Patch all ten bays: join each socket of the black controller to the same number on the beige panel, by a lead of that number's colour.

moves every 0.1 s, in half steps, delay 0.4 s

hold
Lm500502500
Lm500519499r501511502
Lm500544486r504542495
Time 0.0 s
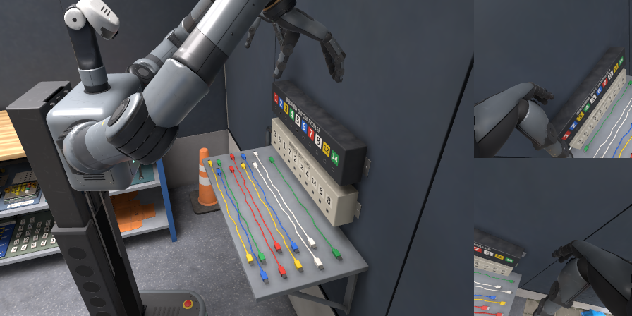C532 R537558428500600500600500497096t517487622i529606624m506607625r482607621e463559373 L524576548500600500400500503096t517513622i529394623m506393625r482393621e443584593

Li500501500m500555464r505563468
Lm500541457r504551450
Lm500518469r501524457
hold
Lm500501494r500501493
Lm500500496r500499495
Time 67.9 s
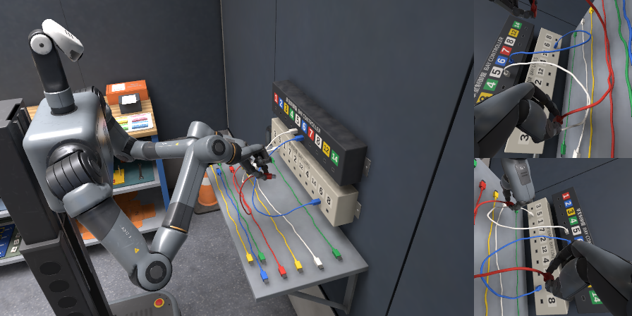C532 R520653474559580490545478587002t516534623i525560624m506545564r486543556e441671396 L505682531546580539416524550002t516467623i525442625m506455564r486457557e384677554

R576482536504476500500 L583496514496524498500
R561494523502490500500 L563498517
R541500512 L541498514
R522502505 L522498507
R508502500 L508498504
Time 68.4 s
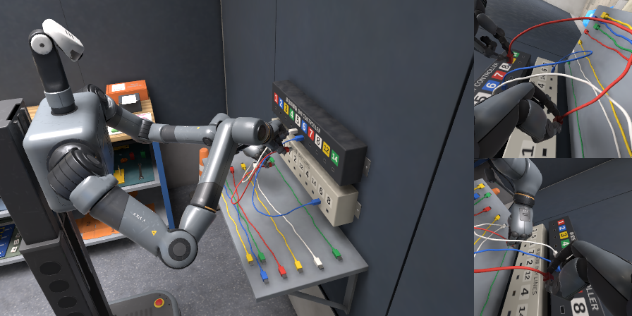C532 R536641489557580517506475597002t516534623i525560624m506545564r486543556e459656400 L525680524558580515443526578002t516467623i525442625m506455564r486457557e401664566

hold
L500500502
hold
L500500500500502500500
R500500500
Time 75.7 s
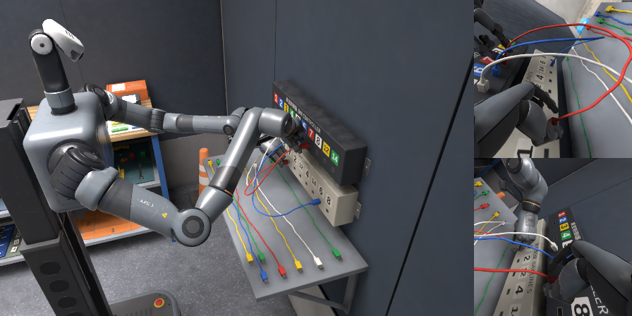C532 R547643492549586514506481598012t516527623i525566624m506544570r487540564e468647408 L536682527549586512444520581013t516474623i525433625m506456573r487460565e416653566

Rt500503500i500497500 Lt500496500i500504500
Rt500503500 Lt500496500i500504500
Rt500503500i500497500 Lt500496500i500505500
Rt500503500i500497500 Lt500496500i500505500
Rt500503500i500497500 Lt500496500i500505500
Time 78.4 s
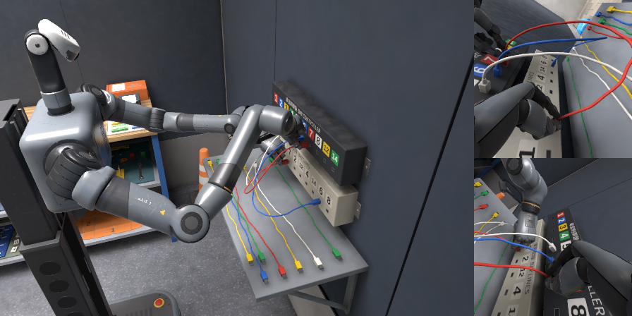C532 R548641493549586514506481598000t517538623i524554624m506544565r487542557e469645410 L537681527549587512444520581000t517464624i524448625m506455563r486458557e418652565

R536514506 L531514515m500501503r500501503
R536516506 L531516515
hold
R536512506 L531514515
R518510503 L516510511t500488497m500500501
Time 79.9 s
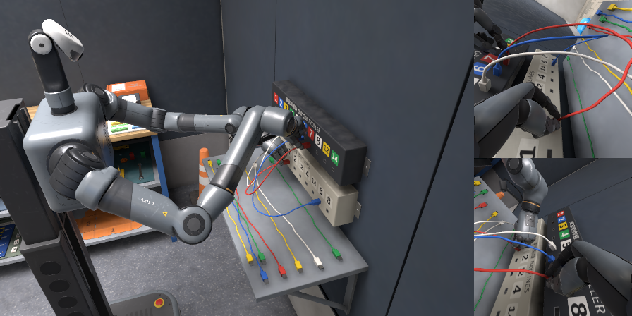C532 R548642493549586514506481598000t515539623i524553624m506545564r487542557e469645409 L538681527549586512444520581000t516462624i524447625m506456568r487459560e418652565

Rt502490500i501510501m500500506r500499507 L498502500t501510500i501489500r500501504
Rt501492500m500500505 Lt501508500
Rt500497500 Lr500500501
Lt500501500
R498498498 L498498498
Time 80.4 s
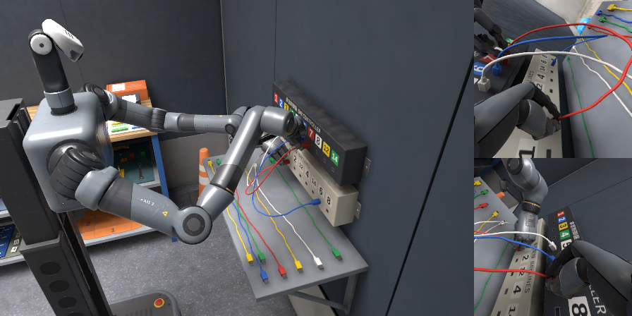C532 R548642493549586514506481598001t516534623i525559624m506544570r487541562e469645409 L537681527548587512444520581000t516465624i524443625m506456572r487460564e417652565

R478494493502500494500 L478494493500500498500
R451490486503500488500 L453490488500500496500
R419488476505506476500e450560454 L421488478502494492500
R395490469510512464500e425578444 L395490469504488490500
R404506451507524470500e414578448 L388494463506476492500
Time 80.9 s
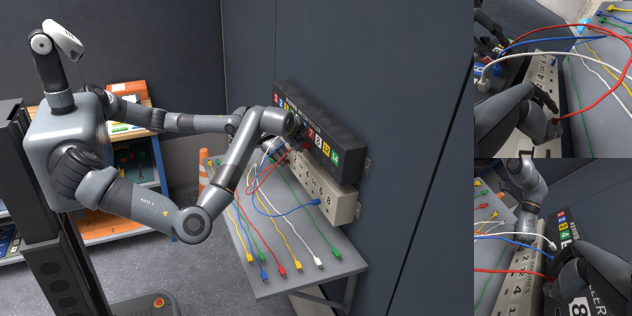C532 R548642493549586514506481598011t517527624i525565625m506544575r487540567e469645409 L537681527549587512444520581010t517473623i525435625m506456575r487460566e417652565

R433526435505536482500 L394496463506462494500e420574456
R473544425502542494500 L401502471504454498500
R504554420500546504500 L407506484504450500500
R520558421500548508500 L412512506504450502500
R524560421500548508500 L417518530504452502500
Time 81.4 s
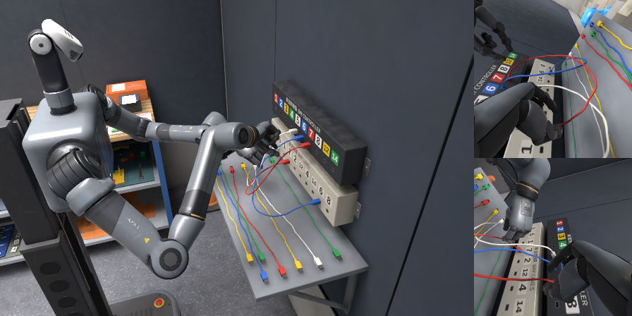C532 R526641483569572510513473595011t517527624i525565625m506544575r487540567e454661396 L513678520552583522435521573010t517472623i525435625m506456575r487460566e399663568

R526560423500548506500 L433528555504452502500
R528560421500548506500 L453534572504450502500
R530560419500550506500 L474536583504450502500
R532560419500550506500 L490538588504452502500
R532562423500548506500 L512536587504452500500
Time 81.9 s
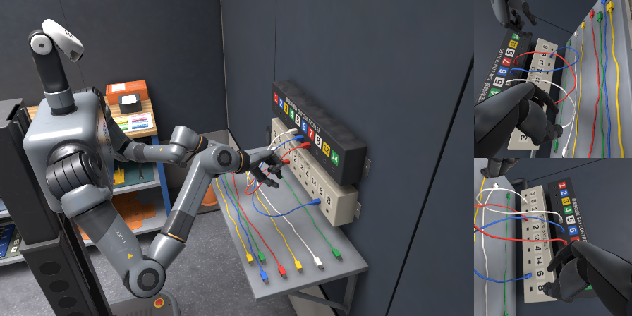C532 R528655461565574482552473581011t517527624i525565625m506544575r487540567e438672392 L488681523537582544410520539010t517472623i525435625m506456575r487460566e380677555

R533564427500548506500 L532536582504452500500
R541570436500548506500 L559530567504452502500
R551574446500548506500 L582522552504452502500
R561580471500548506500 L598518539504452500500e630476466
R568582495500546504500 L603516529504452500500e639454480
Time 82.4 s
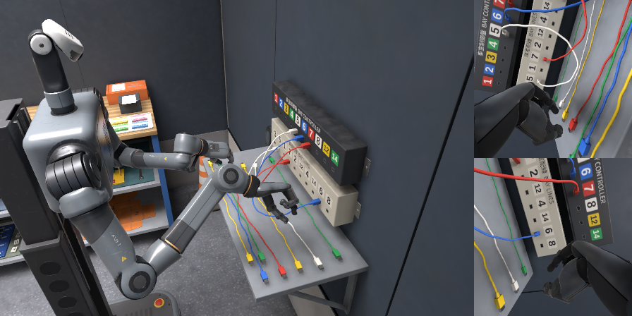C532 R535671439547577457583477550011t517527624i525565625m506544575r487540567e431676395 L484690546513581557402519495010t517472623i525435625m506456575r487460566e374680549

R563572513500536502500 L591512524504462500500e623446490
R553558518500526502500 L577510524502474498500e598444497
R537536514500516500500 L553508516500484498500e568454501
R524520507500508500500 L532506509500492498500e540470502
R512510505 L514504503e518486501
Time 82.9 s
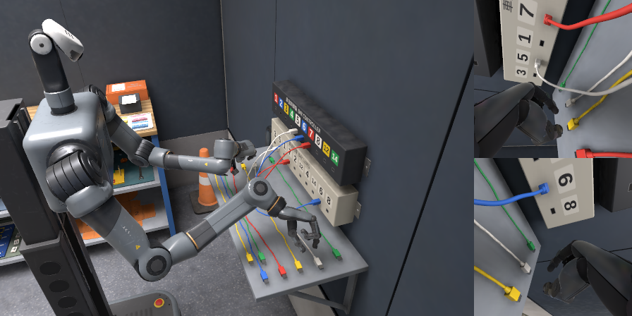C532 R549692429521579442598481509011t517527624i525565625m506544575r487540567e439675408 L506696558485579559413518454010t517472623i525435625m506456575r487460566e403675542

L508502502500500500500
hold
hold
hold
hold
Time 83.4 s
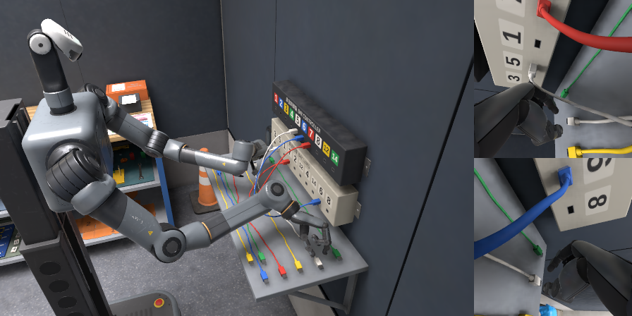C532 R557699432514579440598482499011t517527624i525565625m506544575r487540567e448669417 L516699561480579558419519445010t517472623i525435625m506456575r487460566e419666542

R504502500
hold
R504502500 Li500501501
hold
R502502500
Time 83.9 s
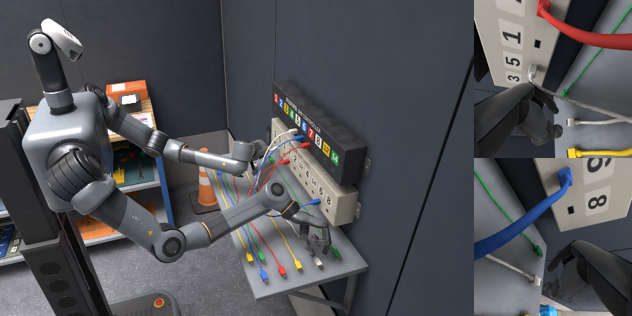C532 R557699432514579440598482499011t517527624i525565625m506544575r487540567e448669417 L516699561480579558418520446010t517472623i525435625m506456575r487460566e419666542

hold
hold
R500514502498504500500 L501512488498526506500i500500499
R498526502498506500500 L495524476498550506500
R496528502 L493532480500538506500
R498524500 L497530488502516504500i500499500
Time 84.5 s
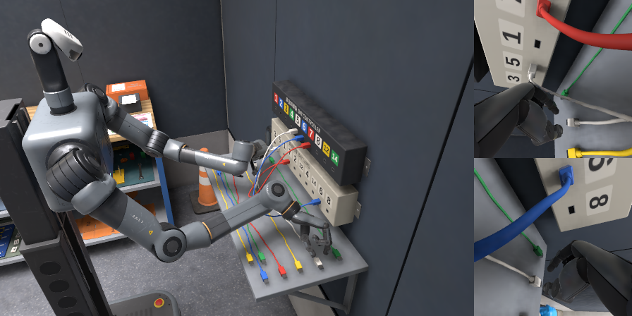C532 R557700432514579440598482499011t517527624i525565625m506544575r487540567e449669417 L516699561480579558418520446010t517472623i525435626m506456575r487460566e419666542

R500522498 L500522494
R502516498 L500514498i500499500
R500508500 L500506500
hold
hold
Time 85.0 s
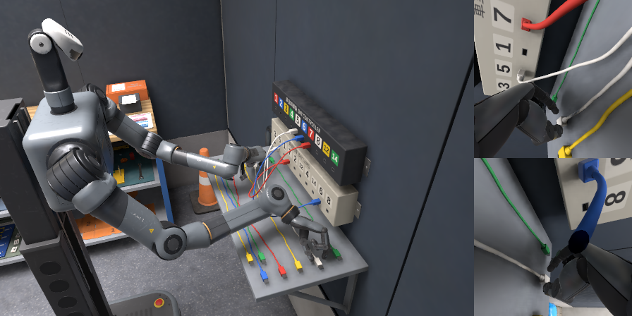C532 R557706432512578439598482496011t517527624i525565625m506544575r487540567e448669419 L516705558493579561407517467010t517472623i525435625m506456575r487460566e411669547

L500500498
hold
hold
hold
R498500502
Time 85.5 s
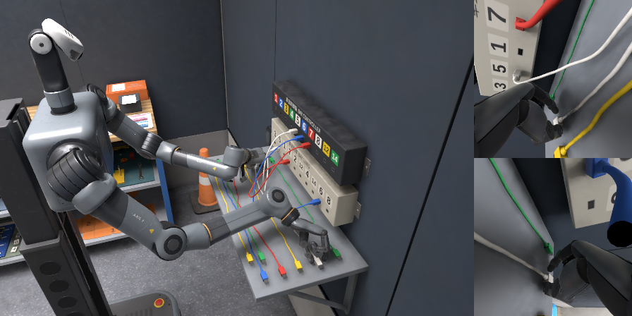C532 R557707432512578439598482496011t517528624i525565625m506544575r487540567e448669419 L516706558493579561407517467011t517472623i525434625m506456575r487460566e411670546

hold
Li500501500
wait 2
R502500498t500506500i499495500 Lt500495500i500504500
L498500502i500504500
Ri499495500 Li499505500
R500498500i500497500 Lt500496500i499505500
Rt501505498i500494498r500500499 L500500500t500498499i500502499
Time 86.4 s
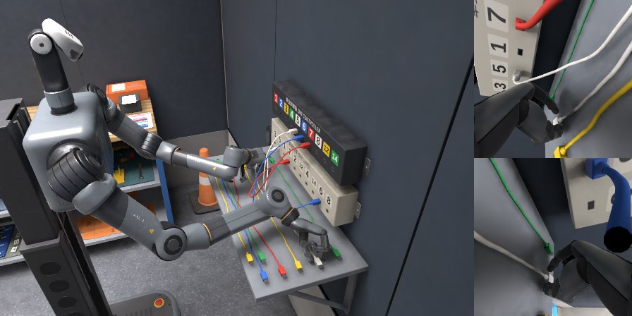C532 R556707432512578439598482496011t517528624i525565625m506544575r487540567e448669419 L516706558493579561407517467010t517472623i525435625m506456575r487460566e411670546

Rt501511497i499489496m500500497r500500497 Lt501491498i499508497m500500498r500500499
Rt502515495i499485494 Lt502485496i499514495m500500497r500500497
R498496500m500500497r500500497 L498496498t502484495i499516494m500500497
R494480502t503515495m500500497r500500497 L490476494m500500497r500500497
R484462501500496500500t503514496m500500497r500500497 L477454487m500500497r500500497
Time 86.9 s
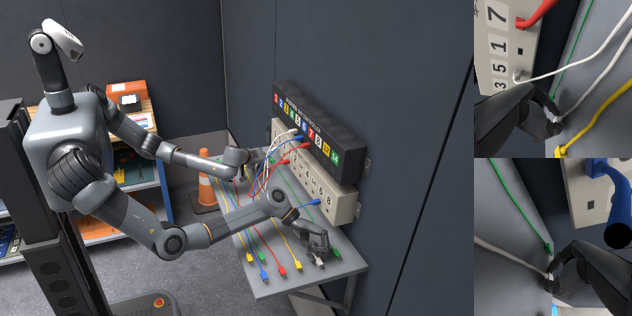C532 R557707432512578439598482496004t517532624i525561625m506544575r487540567e448669419 L516706558493579561407517467004t516468624i525440625m506456575r487460566e410670546

R456454496500486500500m500500497r500500497 L443450471m500500497r500500497
R428456489500476498500 L410458458m500500497r500500497e439526513
R419468484502468498500m500500497r500501497 L390472453e427530511
R421478486502464500500 L388480451500500500500m500500497r500499497e424528504
R423488486502464500500 L397480441500504502500e432522499
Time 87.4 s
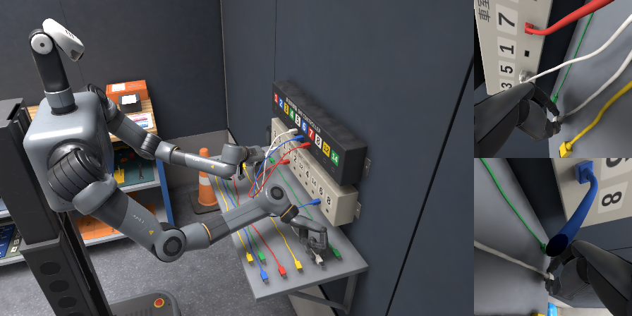C532 R555703432513578439598482498002t515534623i525560625m506544570r487540562e447670418 L513701556493579561407517467001t515466623i525441625m506456570r487460562e409671547

R425490486502464500500t504514496m500500497r500501498 L415470432500510502500m500500497r500499498
R424490488502462500500e422498422 L456454420500518500500
R424486492502462500500e426488422 L500438412498528500500
R426482503502462500500e433482431 L536430414498536500500m500499499r500499499
R433476515502464500500e445476439 L556432421498540500500
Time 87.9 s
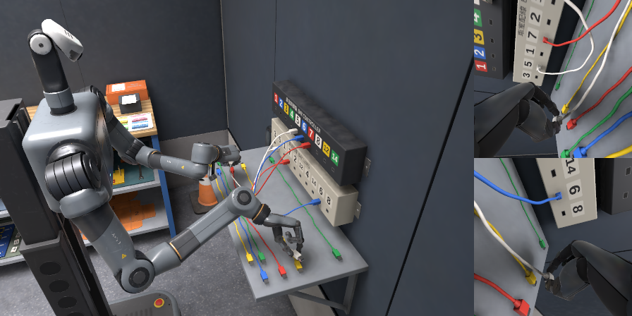C532 R536695429530579447595481526002t515534623i525560625m506544566r487541558e426679400 L487693544495579561407518469001t515466623i525441625m506456566r487459558e390678549

R446468532502464502500 L563432427496542500500
R464462544502462502500 L565432427496544498500
R492464550502462500500 L565432429496544498500
R518468551502462500500 L565432429496544498500
R544476546504462500500 L565432427496544498500
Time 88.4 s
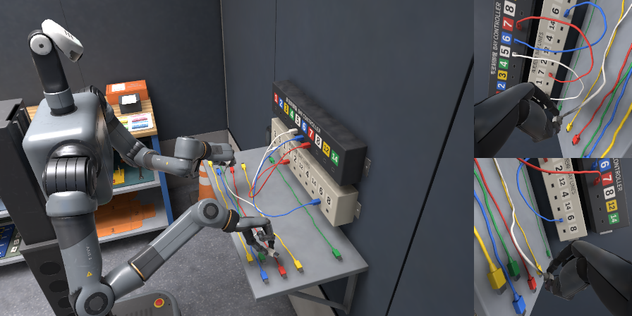C532 R516690429547580462580479556002t516534623i525560625m506545563r487542556e406676381 L488677522512580559402518496001t515466623i525441625m506455563r486458557e396677545

R558486537504462500500 L565432429496544498500e568452499
R567492529504462500500 L565432429496544498500e571438513
R571496523502462500500 L567430433496544496500e568438505
R573500519502462500500 L569432433494544498500e562438497
R575500516504464500500 L575438435494542498500e562426501
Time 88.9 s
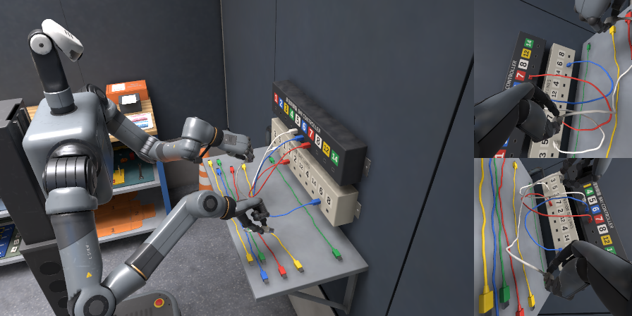C532 R516682443557580482556479580002t516534623i525560625m506545563r487542556e415669372 L506658502535581547408520534001t515466623i525441625m506455563r486458556e414670540

R583500516504468500500 L590454450494538498500e556424499
R587500518504472500500 L602474469496532498500
R579498518502482500500 L594498492496522498500
R561498515502492500500 L576514510496514498500e518464497
R537500512 L549516514e512472509
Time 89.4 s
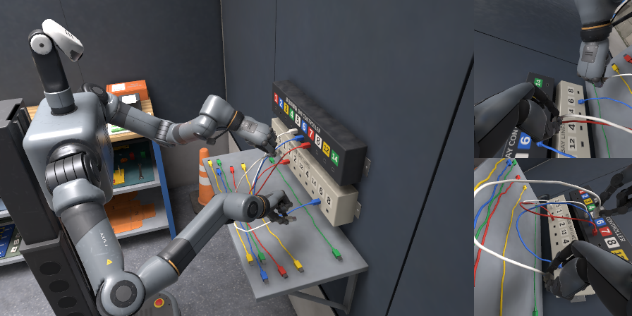C532 R535681450559581504524477594002t516534623i525560625m506545563r487542556e436654366 L526640482552581527430523567001t514466623i525441625m506455563r486458556e432652541

R522498507 L527510513e508480510
R510498502 L512506509
hold
hold
hold
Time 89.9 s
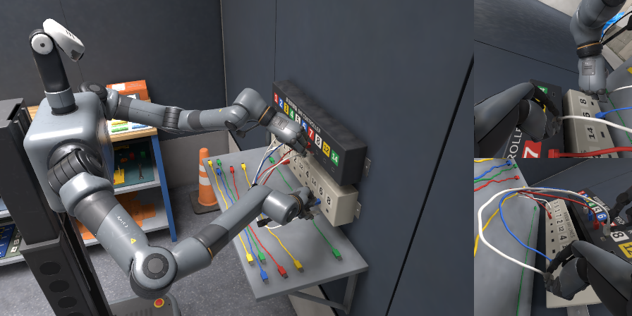C532 R553682455557581514511476596002t516534623i525560625m506544563r487542556e453645373 L547639478557581516444524579001t514466623i525441625m506455563r486458556e441638539

hold
hold
hold
hold
hold
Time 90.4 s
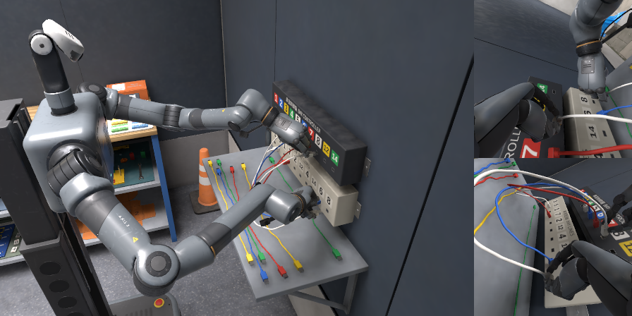C532 R554682455557581514511476596002t516534623i525560625m506544563r487542556e454645374 L549640479557581515444525579001t514466623i525441625m506455563r486458556e441637540

hold
hold
hold
hold
hold
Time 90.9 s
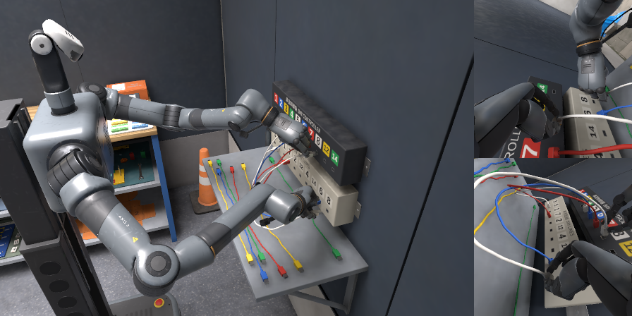C532 R554682455557581514511476596002t516534623i525560625m506545563r487542556e454645374 L549640479557581515444525579001t514466623i525441625m506455563r486458556e441637540

hold
Rt505514495i499485494r500501500
hold
hold
hold
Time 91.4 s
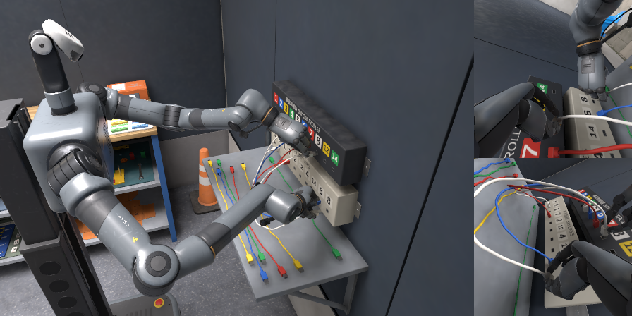C532 R554682455557581514511476596002t516534623i525560625m506544563r487542556e454645374 L549640479557581515443525579001t514466623i525441625m506455563r486458556e441637540

hold
hold
R512498501494492498500 L498500498496492500500
R524498501490486498500 L498500498494484498500
R524498503494488500500 L502500498496488498500
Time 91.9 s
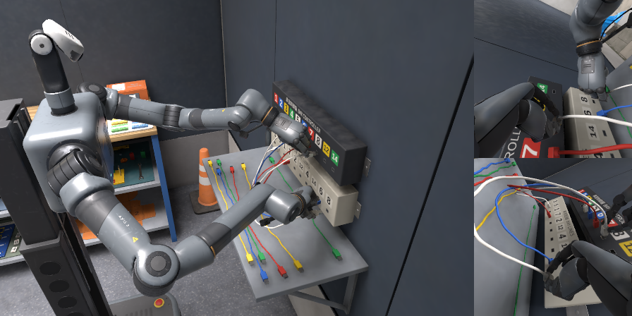C532 R554682455557581514511476596002t517534623i525560625m506544563r486543556e454645374 L549640479557581515443525579001t514466623i525441625m506455563r486458556e441637540

R516500505 L508500502
R510498502 L510500504500498500500
R506498502 L508498504
R504498498 L504498504
R504500496 L500500506
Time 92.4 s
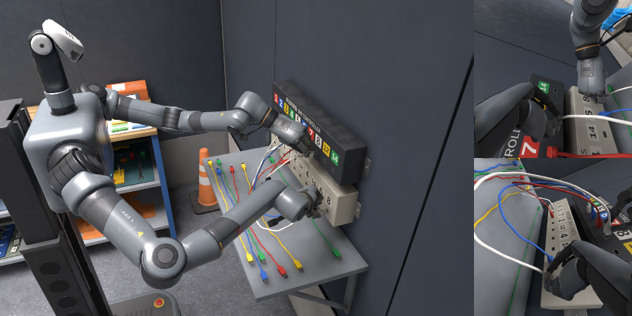C532 R558682456557581515503480598002t517534623i525560625m506545563r486543556e457643377 L549640479557581517438528573001t514466623i525441625m506455563r486458556e441639538

R502500502 L502502500
R500500510 L506502492e506486500
R502500506 L506500494
R506502498t503514496 L504502504
L504502506
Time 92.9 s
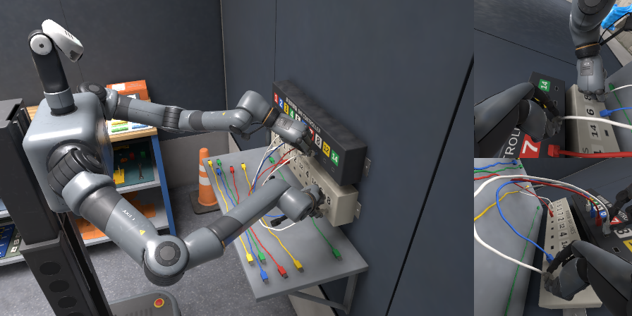C532 R560681456557581515503480598002t517534623i525560625m506545563r486543556e459642379 L550640480557581518437528573001t514466623i525441625m506455563r486458556e441638538

hold
hold
hold
hold
hold
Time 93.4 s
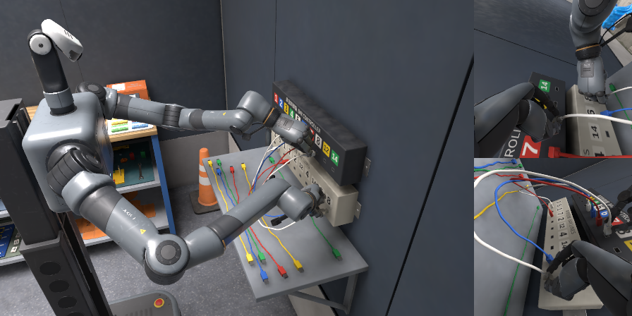C532 R560681457557581515503480598002t517533623i525559625m506544563r486543556e459642380 L551640479557580518438528573001t515466623i525441625m506455563r486458556e442636538

hold
hold
hold
hold
Rt502515495i499486495
